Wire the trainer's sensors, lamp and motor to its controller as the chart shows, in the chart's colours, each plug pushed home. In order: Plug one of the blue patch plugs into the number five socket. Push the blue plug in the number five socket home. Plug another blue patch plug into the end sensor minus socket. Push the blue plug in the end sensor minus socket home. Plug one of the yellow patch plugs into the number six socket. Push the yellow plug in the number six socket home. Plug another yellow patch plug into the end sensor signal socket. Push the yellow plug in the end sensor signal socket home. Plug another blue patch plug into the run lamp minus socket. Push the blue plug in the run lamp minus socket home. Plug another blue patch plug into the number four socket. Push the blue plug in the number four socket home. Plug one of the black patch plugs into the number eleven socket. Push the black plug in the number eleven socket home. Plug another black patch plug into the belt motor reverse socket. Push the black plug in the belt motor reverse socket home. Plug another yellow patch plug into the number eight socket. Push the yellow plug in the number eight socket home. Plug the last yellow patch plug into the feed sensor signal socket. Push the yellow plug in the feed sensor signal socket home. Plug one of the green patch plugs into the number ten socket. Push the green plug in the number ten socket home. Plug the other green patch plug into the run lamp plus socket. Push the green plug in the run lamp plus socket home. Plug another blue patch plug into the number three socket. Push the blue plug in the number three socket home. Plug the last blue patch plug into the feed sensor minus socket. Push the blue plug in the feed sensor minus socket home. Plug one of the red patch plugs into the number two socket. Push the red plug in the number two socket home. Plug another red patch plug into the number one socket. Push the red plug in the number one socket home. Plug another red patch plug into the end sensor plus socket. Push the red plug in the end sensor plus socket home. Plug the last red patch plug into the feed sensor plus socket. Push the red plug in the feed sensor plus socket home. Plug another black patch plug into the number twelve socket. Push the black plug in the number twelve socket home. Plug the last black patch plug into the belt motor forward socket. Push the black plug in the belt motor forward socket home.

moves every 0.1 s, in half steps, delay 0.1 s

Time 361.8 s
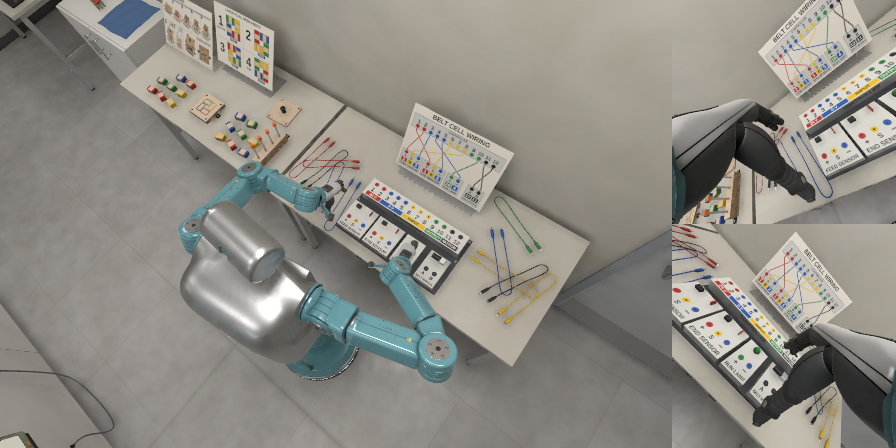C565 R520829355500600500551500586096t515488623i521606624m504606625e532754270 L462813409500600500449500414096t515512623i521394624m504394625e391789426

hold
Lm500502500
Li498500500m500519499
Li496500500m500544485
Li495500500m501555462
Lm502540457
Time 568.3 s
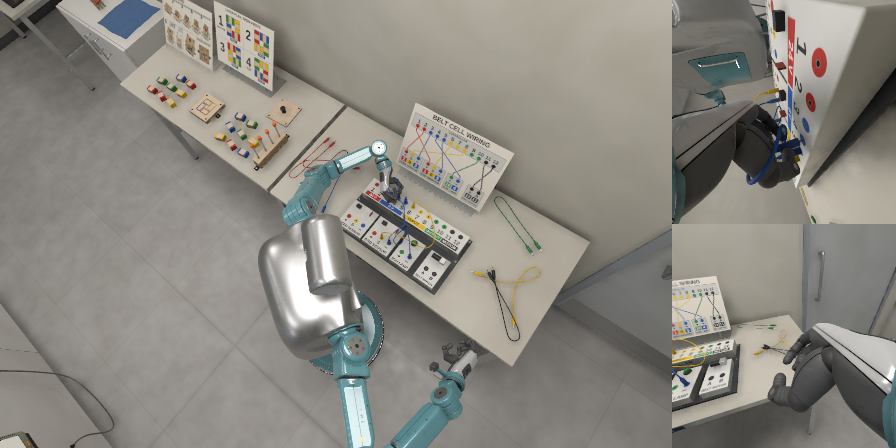C565 R556831287480570568596500528009t517530606i518564608m506544574e486785204 L524869440572556460548502588007t518469606i518437608m507457574e440841452

L500486500499502492500
hold
hold
hold
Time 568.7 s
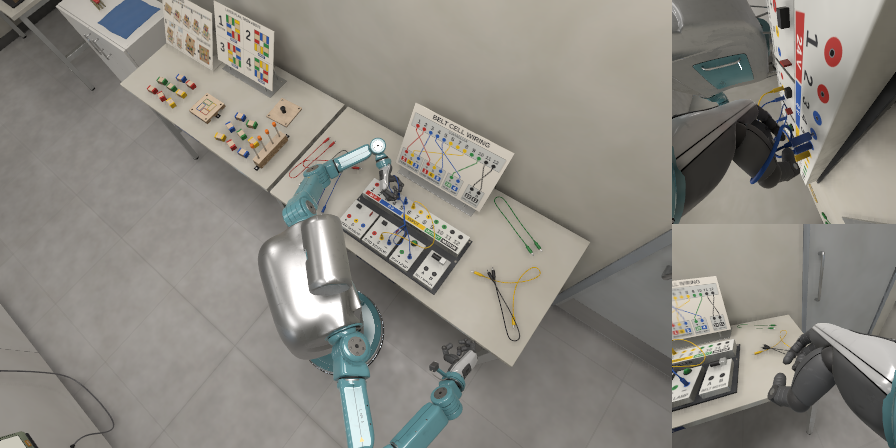C565 R556831287480570568596500528009t517530606i518564608m506544574e486785204 L524866440574553459548500587007t518469606i518437608m507457574e439841452

hold
Lt500499500i500501500
L500502500t500495500i501505500
hold
Li501505500
Li500505500
Lt500504500i500505500
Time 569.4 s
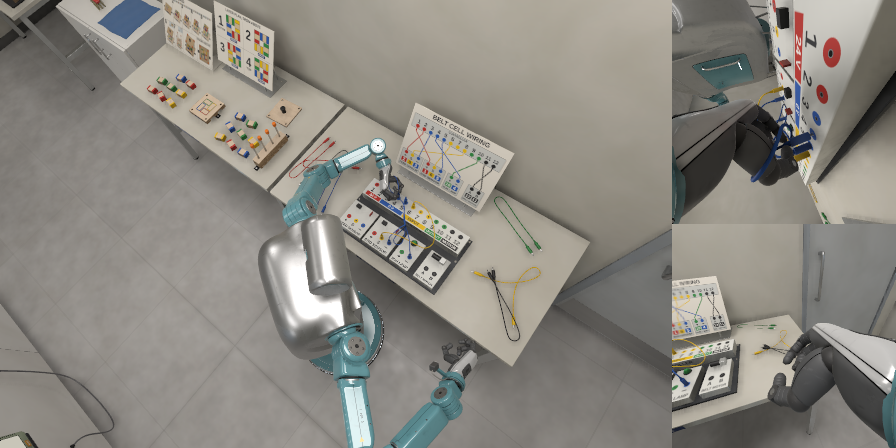C565 R556831287480570568596500528009t517530606i518564608m506544574e486785204 L524866440574553459548500587001t518465607i519442608m507457575e439841452

Lt500504500i500505500
Li501505499
L500502502i501505499
L500506502t500499499i500501499
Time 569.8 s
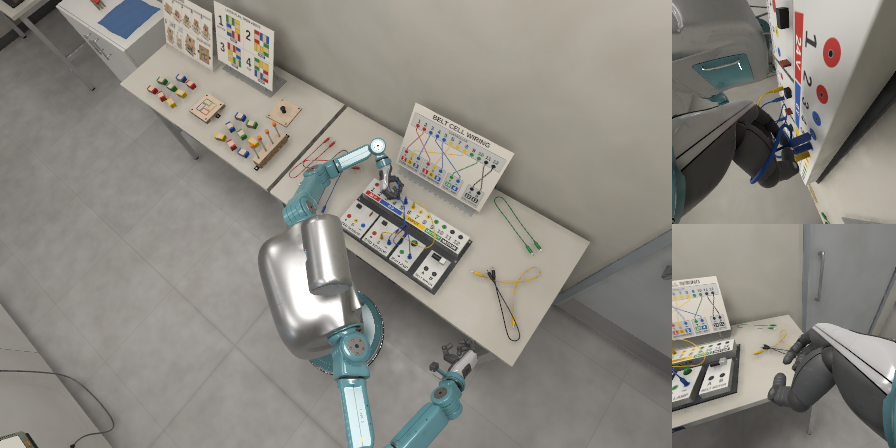C565 R556831287480570568596500528009t517530606i518564608m506544574e486785204 L524866440574553459549500587001t518468606i519448608m507457575e439841452

L502508500t500495498i500504497m500500498
L500512500t501491496i502507495m500500497
L500510502t501489495i502510494m500500497
Lm500500497
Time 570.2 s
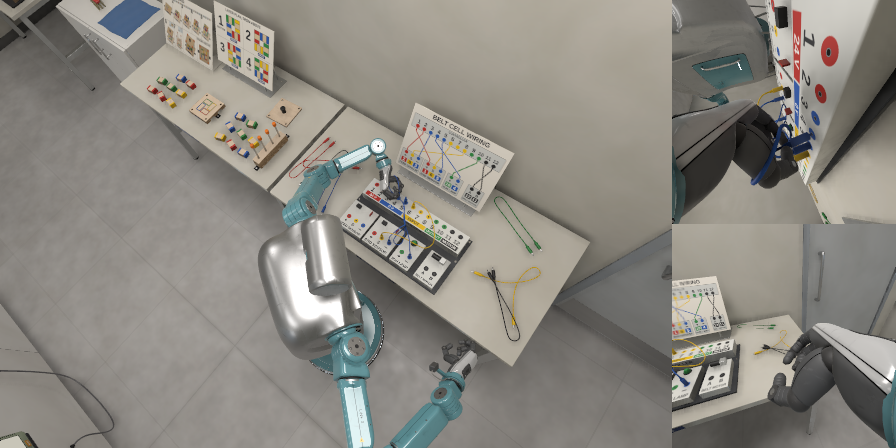C565 R556831287480570568596500528009t517530606i518564608m506544574e486785204 L524866439575552459549500587000t518465605i522448608m507457572e439841451

L498512504500500502500t500490496m500500497
Li501510494m500500497
Lm500500497
L498510502m500500497
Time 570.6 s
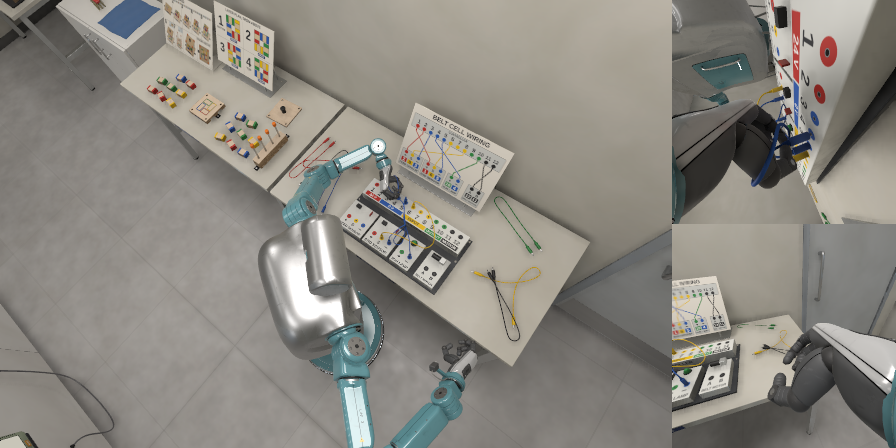C565 R556831287480570568596500528009t517530606i518564608m506544574e486785204 L524867440574553459548500587000t517464605i520449607m507456569e439841451

L496512500
L496516498m500500497
L496518498
L498518500m500500497
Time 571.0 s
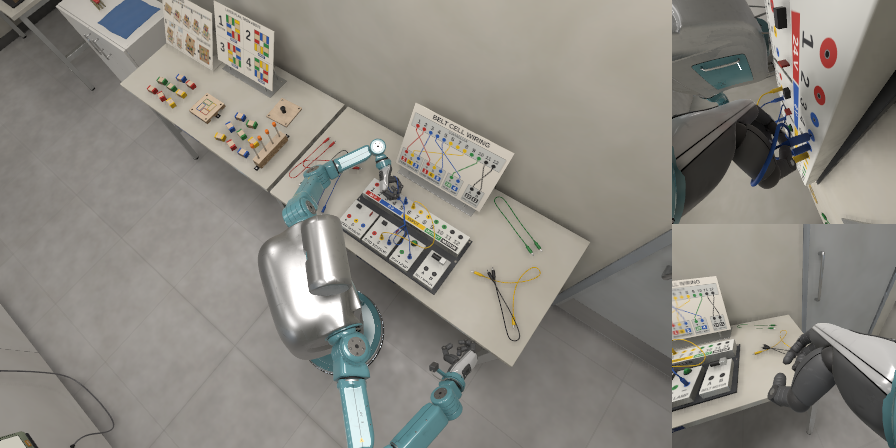C565 R556831287480570568596500528009t517530606i518564608m506544574e486785204 L524867439574553459548500587000t516464605i519449607m507456566e439841451

hold
hold
Lm500499499
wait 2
L498516502
hold
L498520502
L498522504
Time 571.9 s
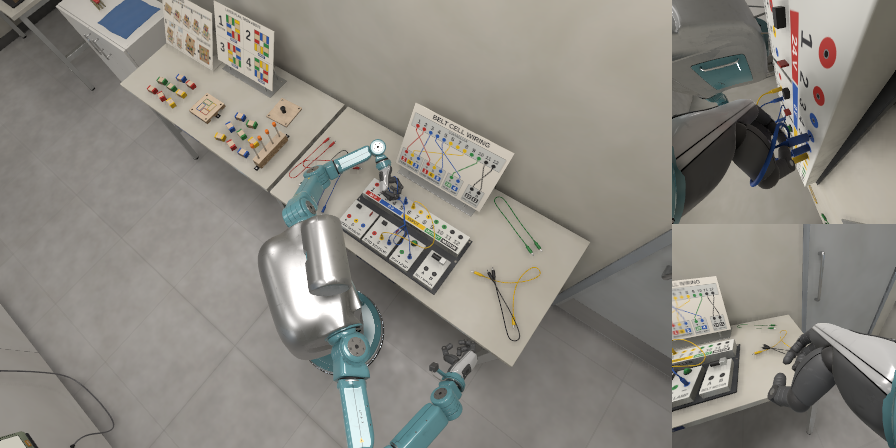C565 R556831287480570568596500528009t517530606i518564608m506544574e486785204 L524867439574553459549500587000t516464605i519450607m507455563e439841451

hold
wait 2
L496520503
L496520502
L498522500
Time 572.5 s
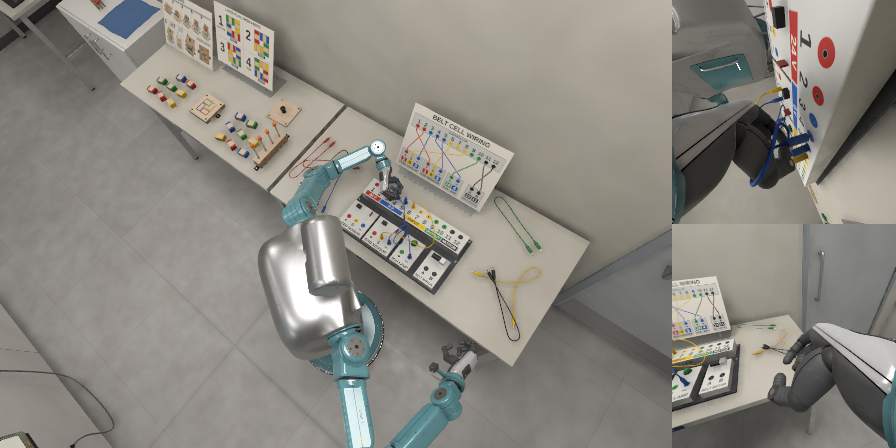C565 R556831287480570568596500528009t517530606i518564608m506544574e486785204 L524868439574553459549500587000t515463605i520450606m507455563e439842451

L498520502
L498520504
L497520506
hold
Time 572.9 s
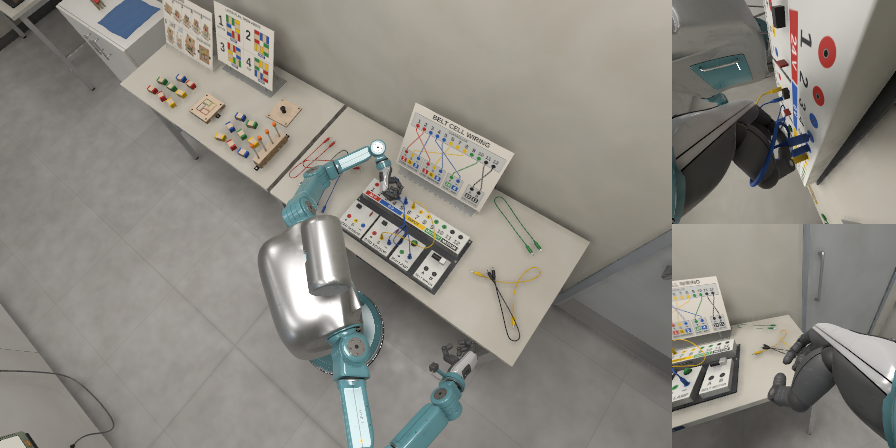C565 R556831287480570568596500528009t517530606i518564608m506544574e486785204 L524868439574553459549500587000t515463605i520450606m507455563e439842451

hold
L500520504
L502518502
L500520502
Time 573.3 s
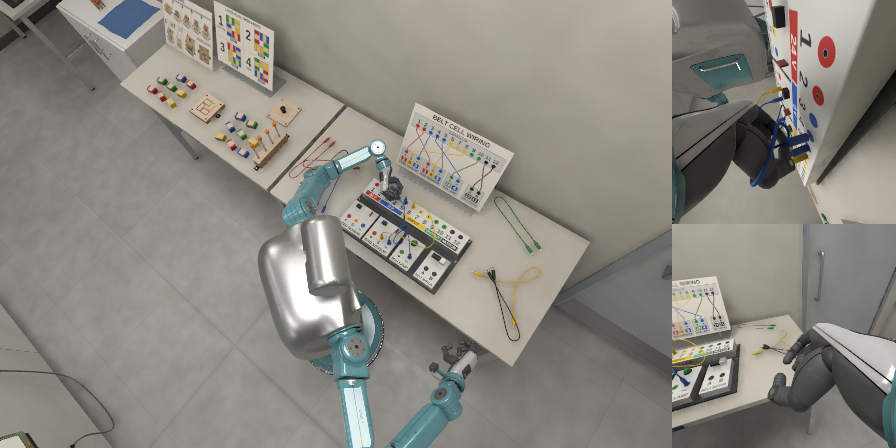C565 R556831287480570568596500528009t517530606i518564608m506544574e486785204 L524868439574553459549500587000t516463605i520450606m507455563e439842451

L500524504
hold
L499524506
L497524506
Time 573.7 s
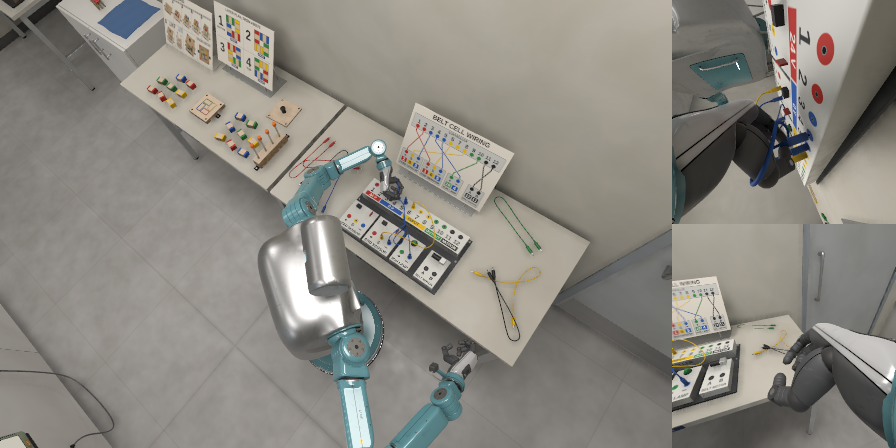C565 R556831287480570568596500528009t517530606i518564608m506544574e486785204 L524868439574553459549500587000t516463605i520451605m507455562e440842451

L494524503
L496524502
L498522500
L500522502
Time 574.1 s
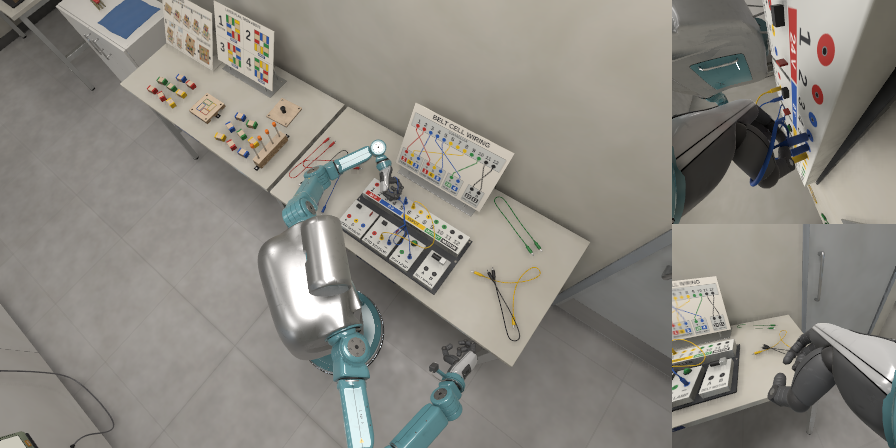C565 R556831287480570568596500528009t517530606i518564608m506544574e486785204 L524868439574553459548500587000t516463605i520451605m507455562e440842451

L498522504
hold
L498522504
hold
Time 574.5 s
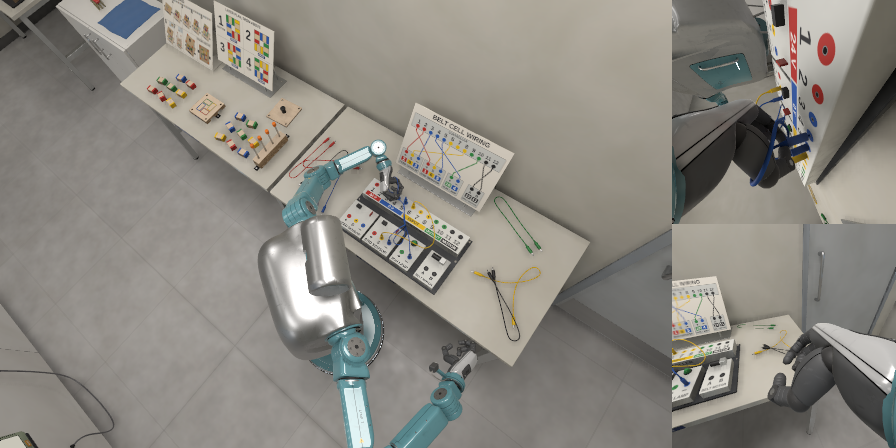C565 R556831287480570568596500528009t517530606i518564608m506544574e486785204 L524868439574553459549500587000t516463605i520451605m507455562e440842451

hold
L498510502t503493497i501507497m500500501
L500500500500500500500t503498499i500499500m500500504
L500498500t502504502i498490502m499501509
Lt501506503i498487502m499499508
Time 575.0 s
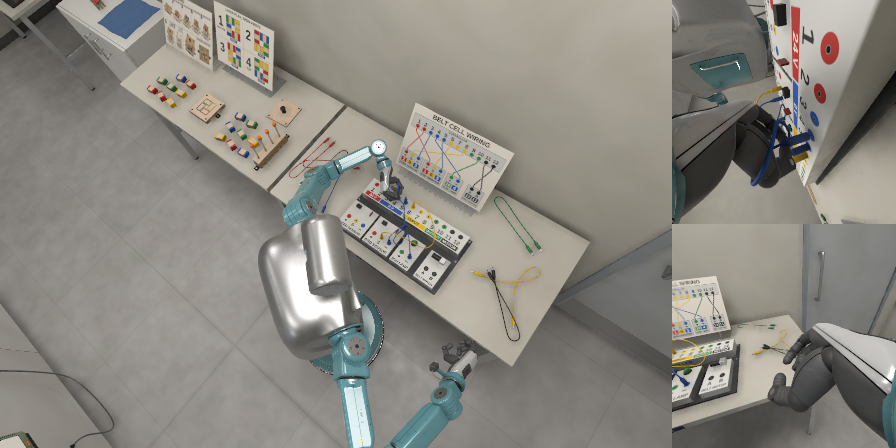C565 R556831287480570568596500528009t517530606i518564608m506544574e486785204 L525867439574553459548500587000t517464606i519447606m507456566e439842451

Lt501507503i498488502m500499506
L500500500t501505501i499494501m500500504
L497494506t500501499i499499500m500500502
L495488509498500500500i500501500m500501501
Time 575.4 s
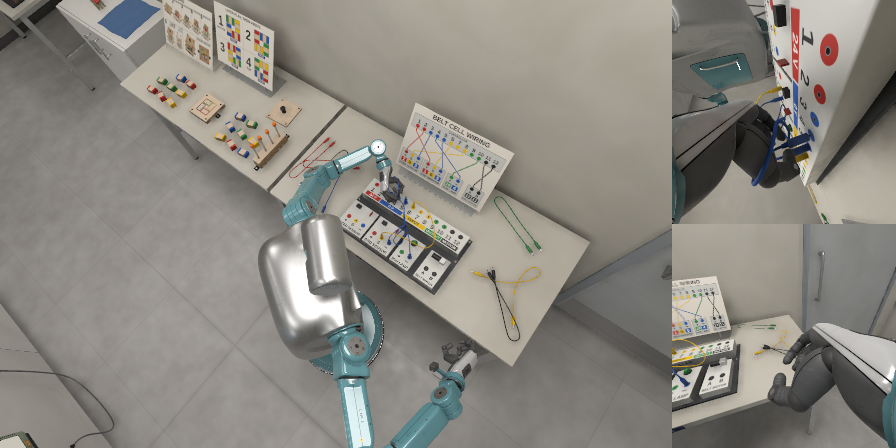C565 R556831287480570568596500528009t517530606i518564608m506544574e486785204 L524867439574553459549500587009t518470608i518437608m506456573e439842451

L497494508m500501501
L500502502t500499499
L500506500
hold
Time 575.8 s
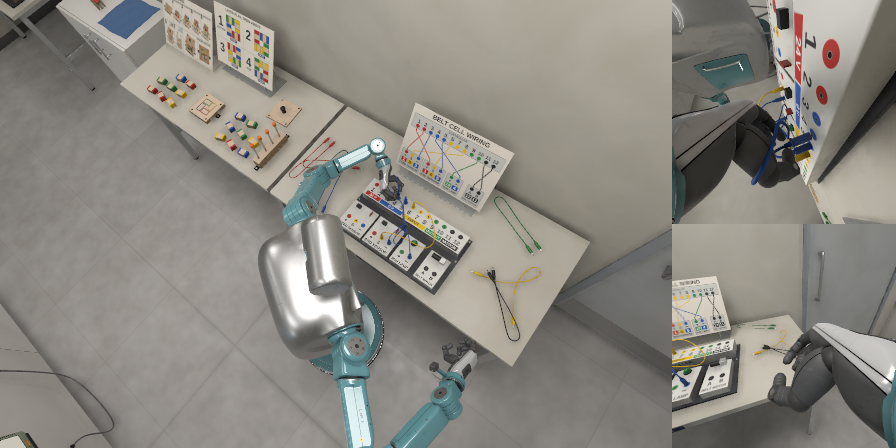C565 R556831287480570568596500528009t517530606i518564608m506544574e486785204 L524866440574552459548500587007t518469606i518437608m506457574e439841451

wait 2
L500500500t500496500i501505500
hold
Li501505500
Lt500499500i500505500
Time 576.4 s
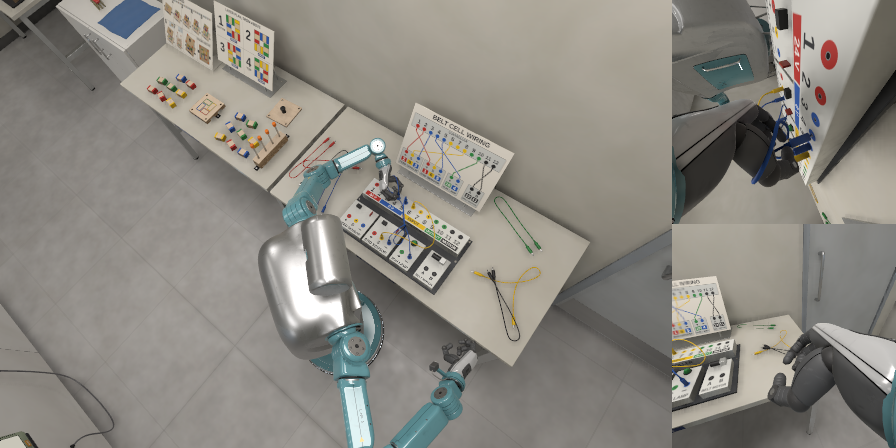C565 R556831287480570568596500528009t517530606i518564608m506544574e486785204 L524866440574552459548500587002t518466606i519441608m506457574e439841451

Lt500503500i500505500
Li501505499
Li501505499
Li501505499
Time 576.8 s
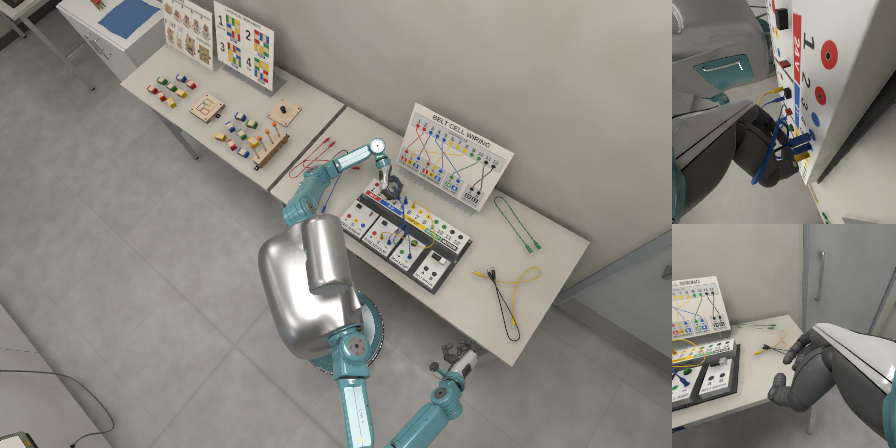C565 R556831287480570568596500528009t517530606i518564608m506544574e486785204 L524866440574552459549500587001t518467606i519447608m506457574e439841451

L502502500t500498499i500502499
L502506502t500494498i500504497m500500497
L502508502t501491497i501506496
L500510500t501491496i502508495m500500497
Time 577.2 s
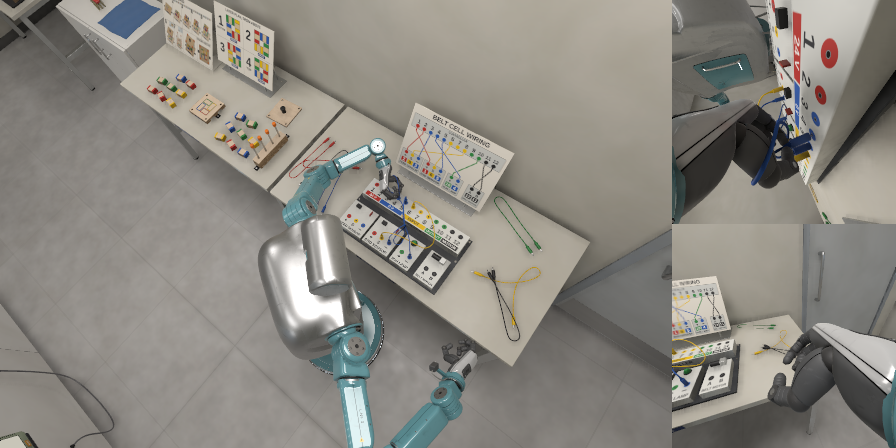C565 R556831287480570568596500528009t517530606i518564608m506544574e486785204 L524867440574552459548500587000t518466606i519448608m506457573e439841451

L500512500t501491496i502509494m500500497
Lt501490496i502510494m500500497
Lt501490496i502511494m500500497
Lm500500497
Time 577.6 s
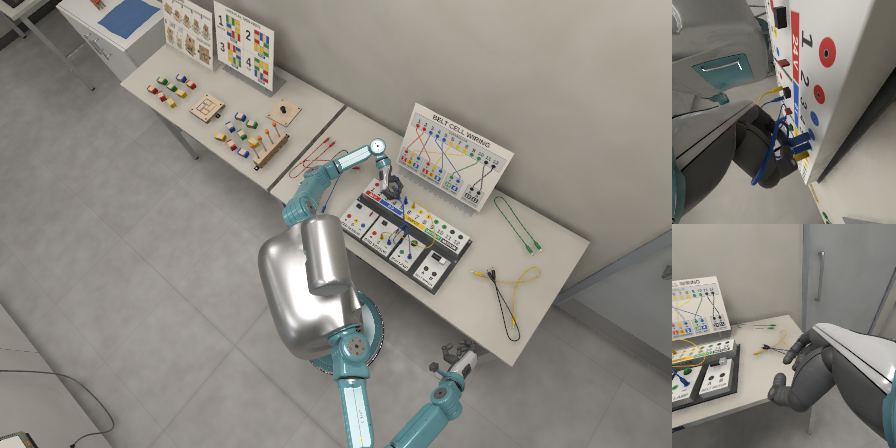C565 R556831287480570568596500528009t517530606i518564608m506544574e486785204 L524867440575552459548500587000t518464605i519448608m506456569e440841451

Li502511493m500500497
L498512500e494496503
L498514498t501490495m500500497e494498501
L498516498502500502500
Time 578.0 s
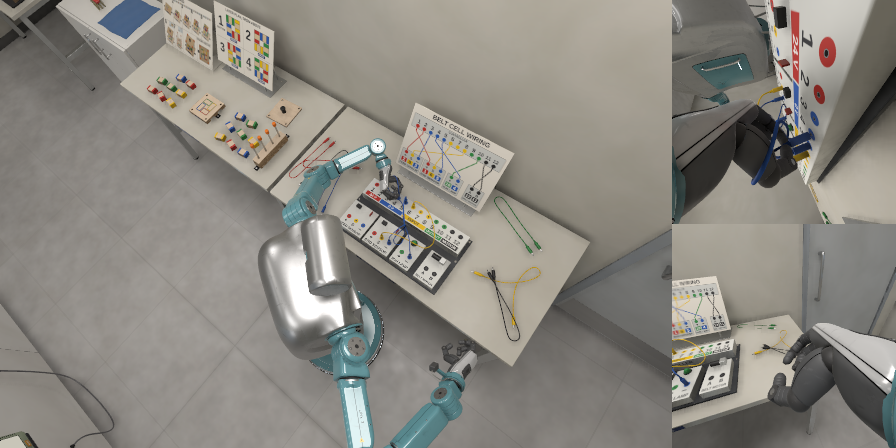C565 R556831287480570568596500528009t517530606i518564608m506544574e486785204 L524867440575552459548500588000t518464605i519448608m506456566e439841451

L498518500
L498520502m500499499
hold
hold
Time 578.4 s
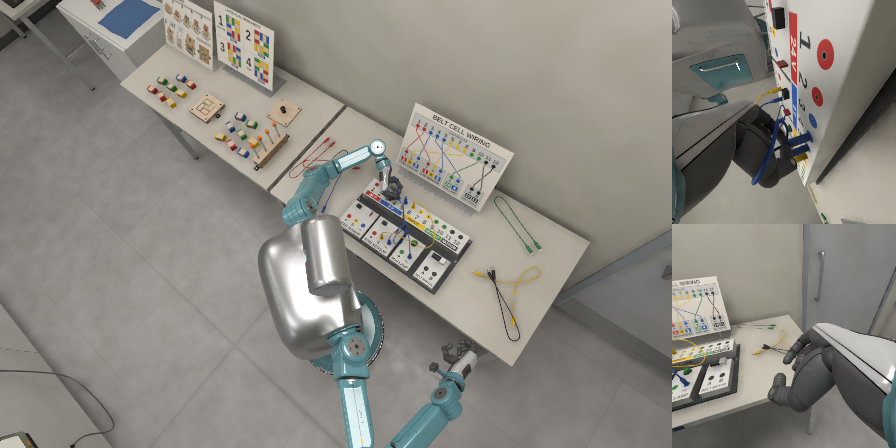C565 R556831287480570568596500528009t517530606i518564608m506544574e486785204 L524868439574553459548500588000t518464605i519448608m507456563e439841451

hold
L500506500500500500500t501492496i502509494
L500500500t500498500i500500498m500502503
L498496502t500505502i499490500m500501507
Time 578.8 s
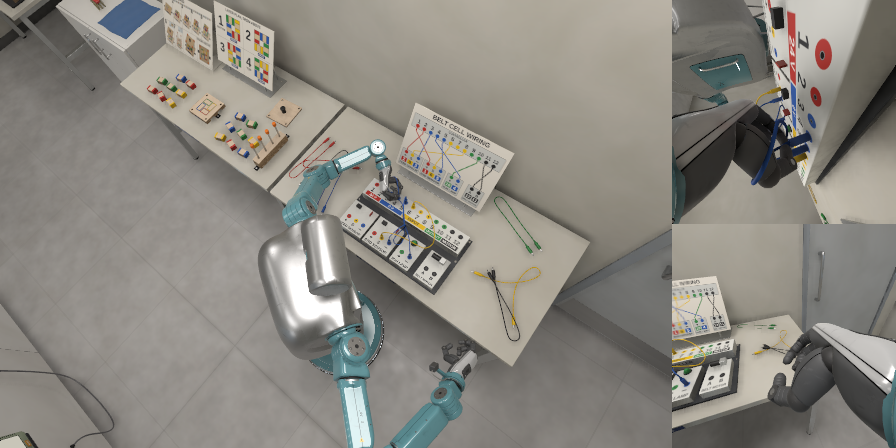C565 R556831287480570568596500528009t517530606i518564608m506544574e486785204 L524868439575552459548500588000t518464605i519448608m507455563e439841451

L496492502t500507501i499487500
L494480503t500508501i499489501m500500504
L491468505t500506500i499495500m500500506
L487458509t500504500
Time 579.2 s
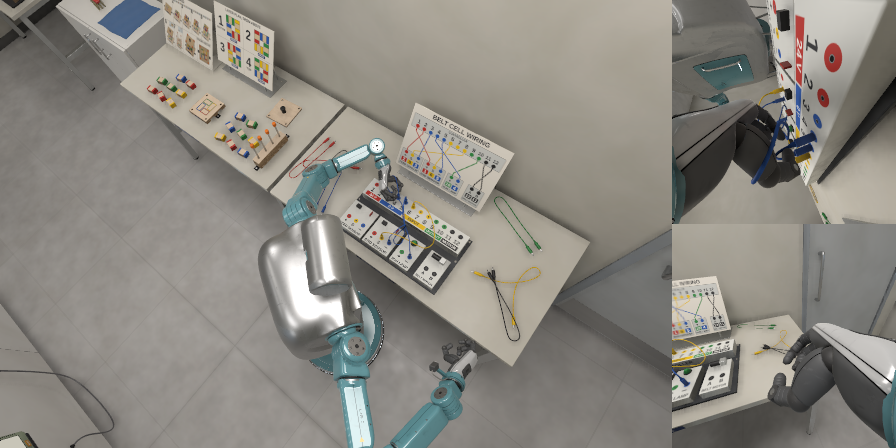C565 R556831287480570568596500528009t517530606i518564608m506544574e486785204 L523864440574553459548500587011t518472607i518435608m507457571e437840452

L485456510
L489466509t498501499
hold
Lt494499498
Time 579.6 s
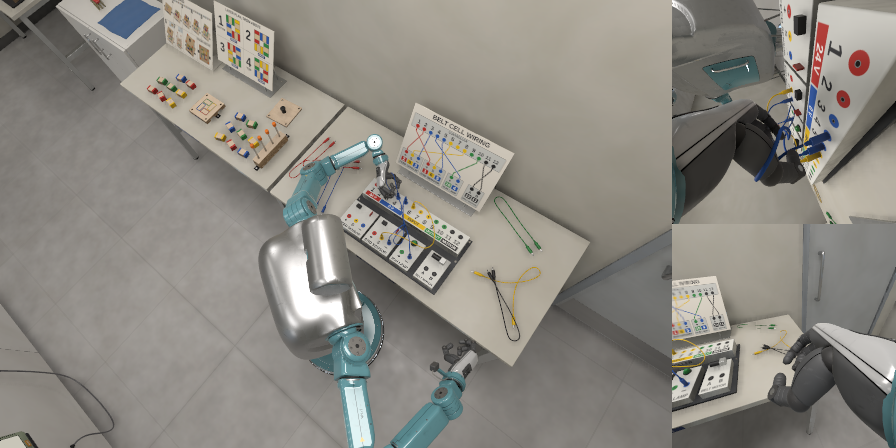C565 R556831287480570568596500528009t517530606i518564608m506544574e486785204 L521860440574553458549501587014t522474608i517435608m507457575e436838453

Lt493498497
Lt492497497
Lt491497496
Lt491497496
Lt492497495
Lt492497495
Lt492497495
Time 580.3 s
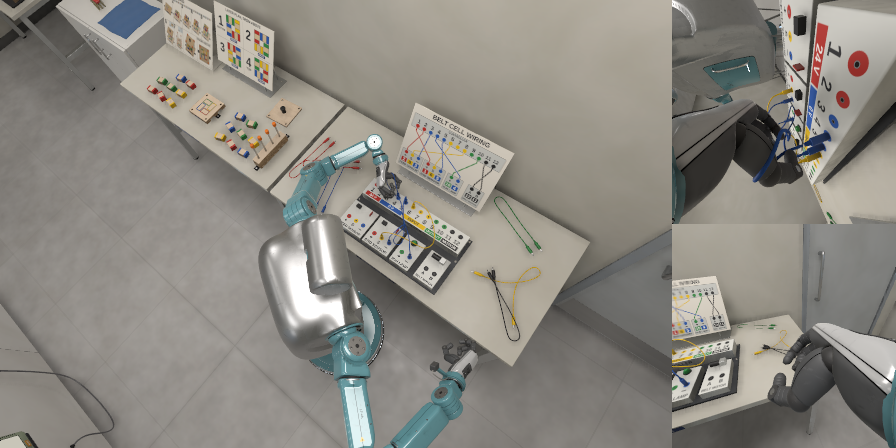C565 R556831287480570568596500528009t517530606i518564608m506544574e486785204 L521860440574553458549501587012t519472607i517435608m507457575e436839453

L496490502t492497495
L496500498t492497495
L497506496t493497495
L495506493
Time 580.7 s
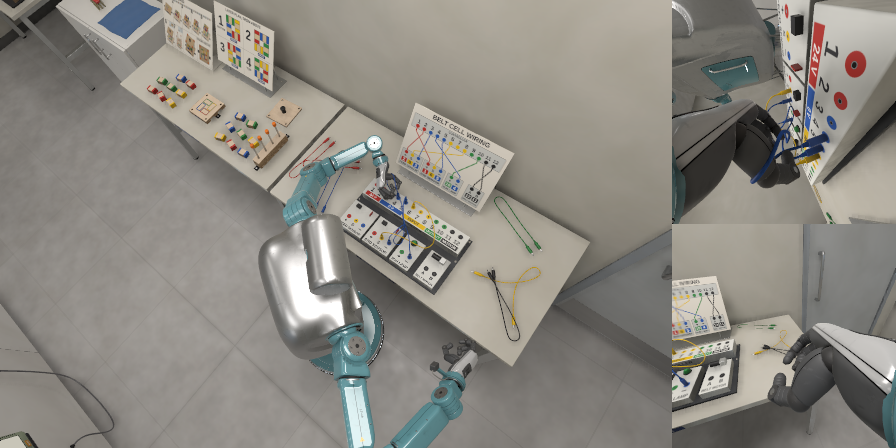C565 R556831287480570568596500528009t517530606i518564608m506544574e486785204 L521862440574552458548501587011t515471606i517435608m507457575e436839453

L495502493t497498497
Lt499498498
Lt500498499
Lt501499499
Lt502499499
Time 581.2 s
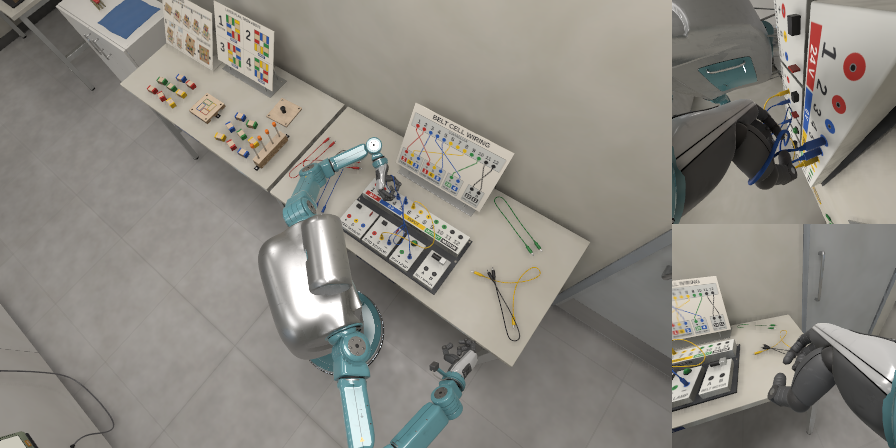C565 R556831287480570568596500528009t517530606i518564608m506544574e486785204 L520863439574552459548500588010t514470604i517435608m507457575e435840453

Lt504501502
Lt503503505i499496506
Lt502514515i497484515
Lt502525518i498469516
Lt499534512i499467508
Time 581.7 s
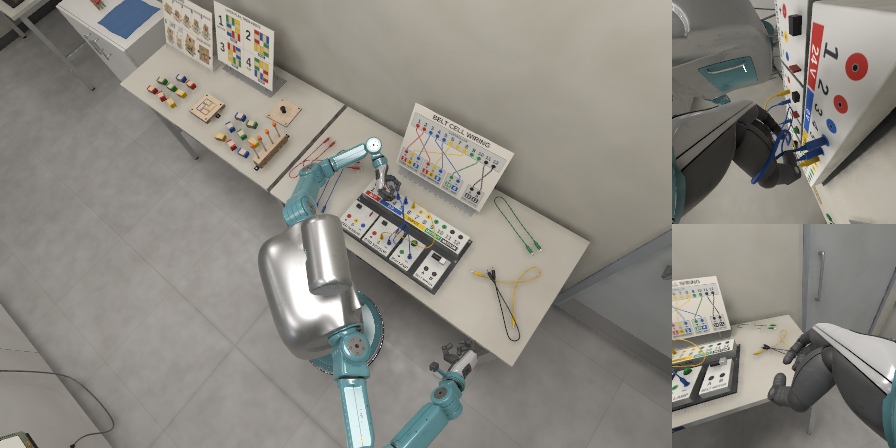C565 R556831287480570568596500528009t517530606i518564608m506544574e486785204 L520862439575552459548500587024t518479616i515423620m507457575e434840453

Lt499526504i501479501
Lt498515500i501491499
Lt498507499
hold
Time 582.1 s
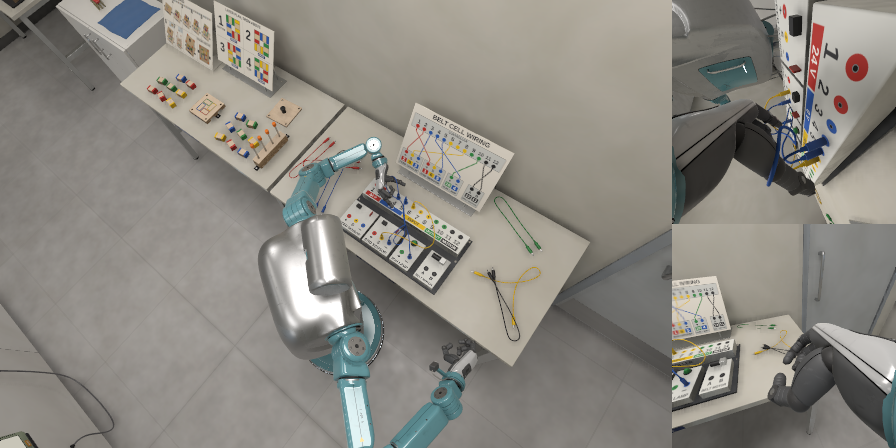C565 R556831287480570568596500528009t517530606i518564608m506544574e486785204 L520862439575552459548500588070t516510624i515395624m507457575e434840453

hold
hold
hold
L490500501507500511500
L480500502512500522500
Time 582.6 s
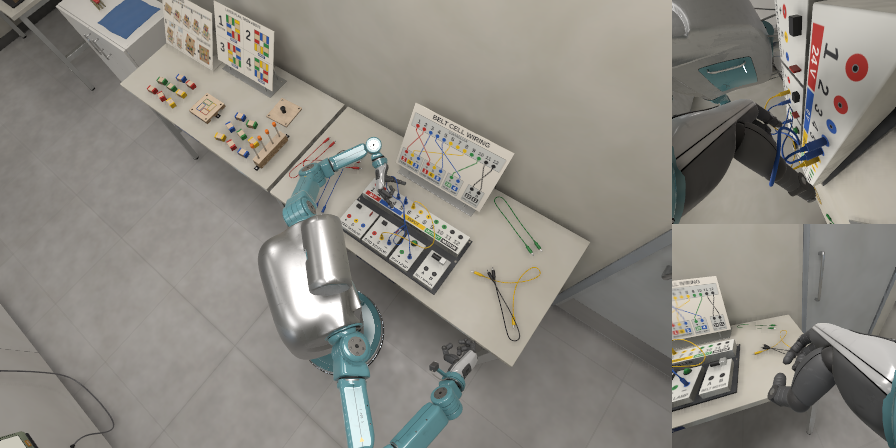C565 R556831287480570568596500528009t517530606i518564608m506544574e486785204 L520863439574553459548500588071t515512623i515396624m507457575e434840453

L472498501517500528500
L468500500519500530500
L470498502519500530500
L471498503515500528500
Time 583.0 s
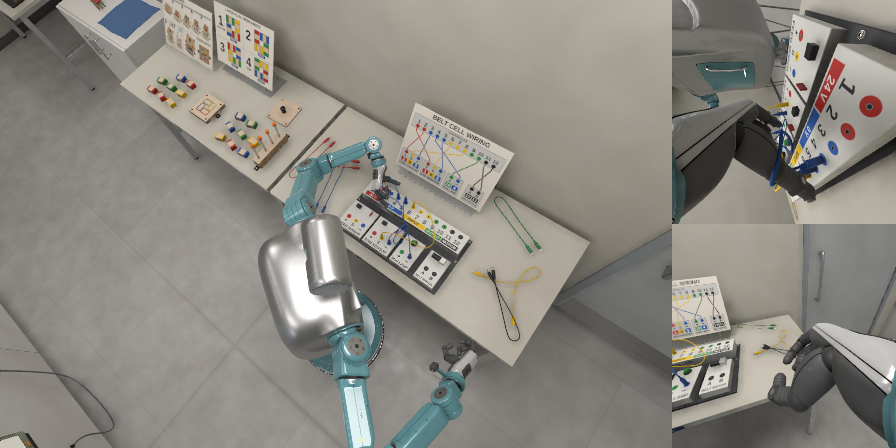C565 R556831287480570568596500528009t517530606i518564608m506544574e486785204 L513863439559574468548499588071t515512623i515396624m507457575e433834456

L482498502508500517500
L494498501503500506500
hold
L500500500
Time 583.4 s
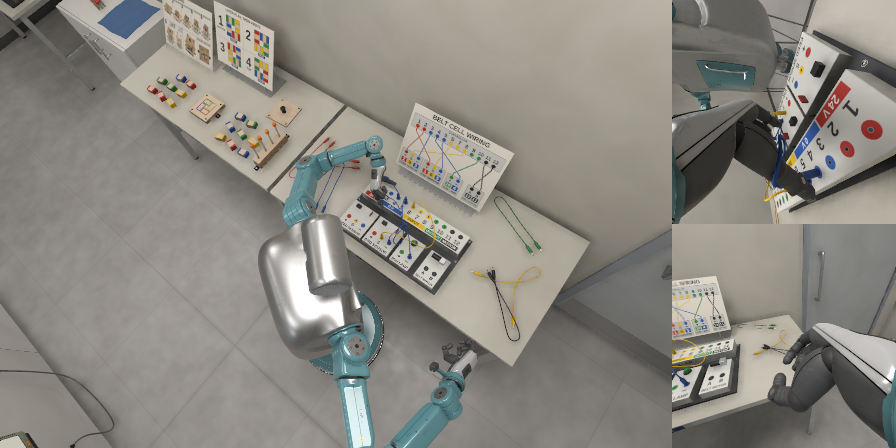C565 R556831287480570568596500528009t517530606i518564608m506544574e486785204 L510863439553580471548500587071t515512623i515396624m507457575e433832457

Lt500501500
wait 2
L488494501500510500500
L474486501500520500500
L468482500500524500500
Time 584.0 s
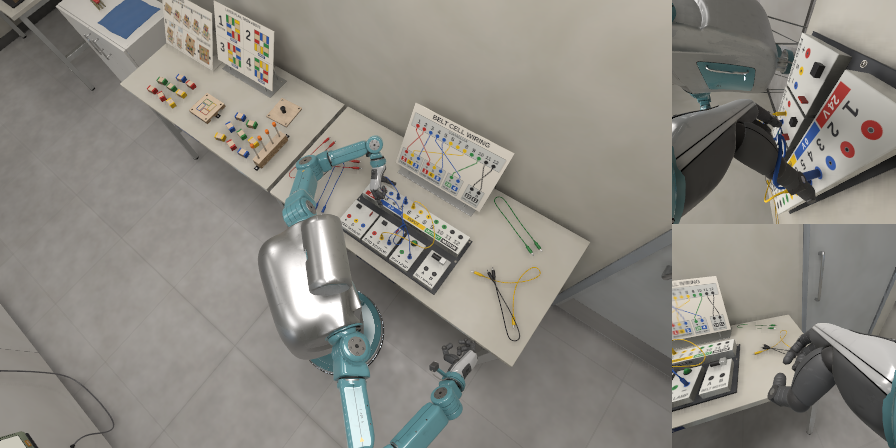C565 R556831287480570568596500528009t517530606i518564608m506544574e486785204 L509863439552580469551500586071t515512623i515396624m507457575e433832457

L470482500500524500500e497482508
L470482502500522500500e495474511
L471482503500518500500e488468515
L476484499
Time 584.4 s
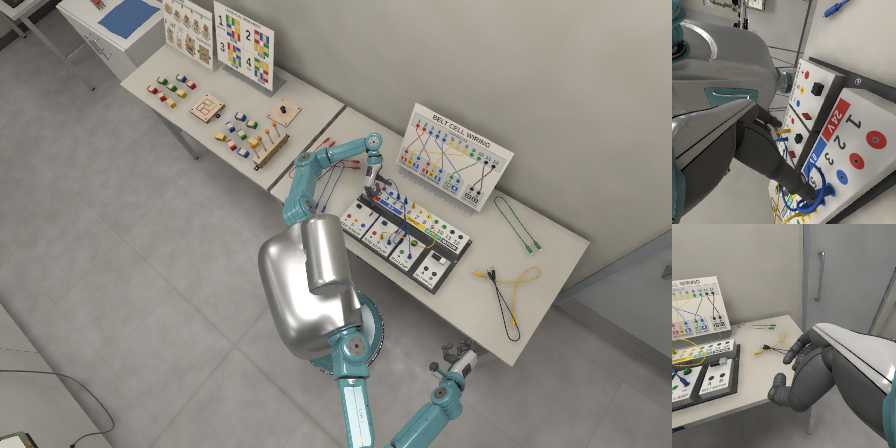C565 R556831287480570568596500528009t517530606i518564608m506544574e486785204 L503859439546580461565500576071t515512623i515396624m507457575e432828459

L482486498
L490492499
L496496500
hold
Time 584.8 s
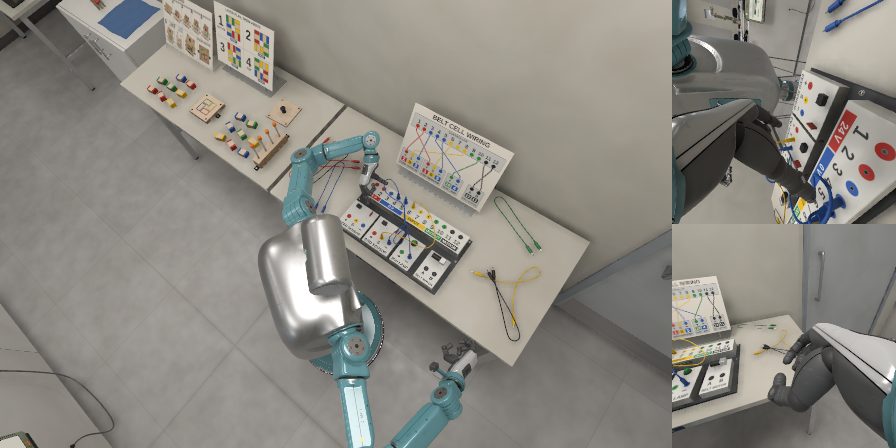C565 R556831287480570568596500528009t517530606i518564608m506544574e486785204 L498856439545580459568499574071t515512623i515396624m507457575e429824461

hold
L500500500500502500500
hold
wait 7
L516482500497492496500t500495502i500503501
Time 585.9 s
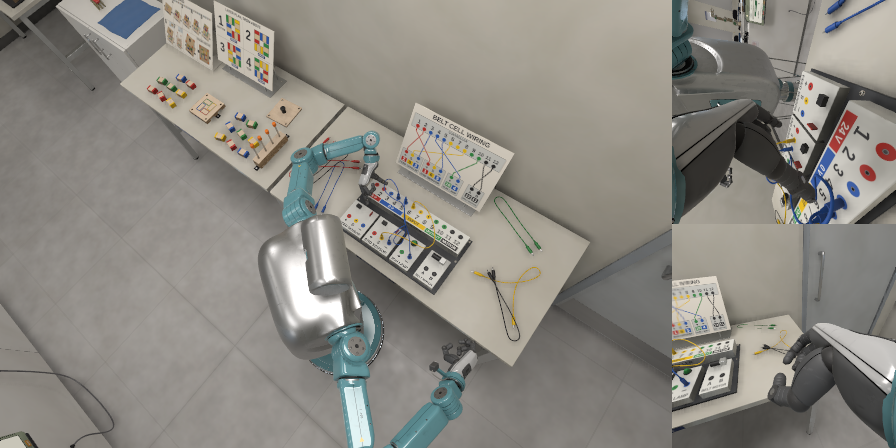C565 R556831287480570568596500528009t517530606i518564608m506544574e486785204 L498856439545580459568500573071t515512623i515396624m507457575e429824461

L532466502493482489500t500490501i500508501
L550468504488472482500t500487501i500512501
L560482505486464480500t500489500i500510500
L566504508486460480500t500491495i500506498
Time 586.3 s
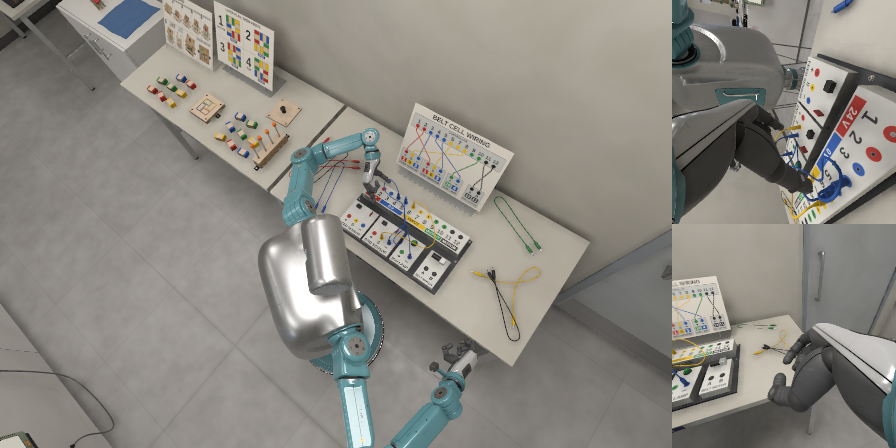C565 R556831287480570568596500528009t517530606i518564608m506544574e486785204 L507851439557573462557499582054t515501625i515407627m507457575e429825460

L563522510488462482500t500489489i500507490
L552532506491470487500t500489483i500511482
L536532502495480489500t501491486i501510484e497520490
L518522500499490494500t501490492i501509491e497508496
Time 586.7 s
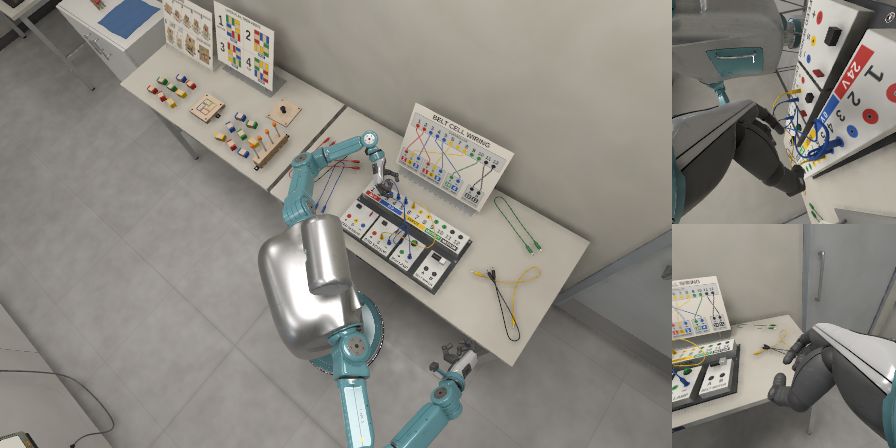C565 R556831287480570568596500528009t517530606i518564608m506544574e486785204 L518854441572564472537500593035t516488614i516418616m507457575e429830458

L506510501t501490497i501510498
L500502500500498500500t501488499i501512500
Li501505500
Li501505500
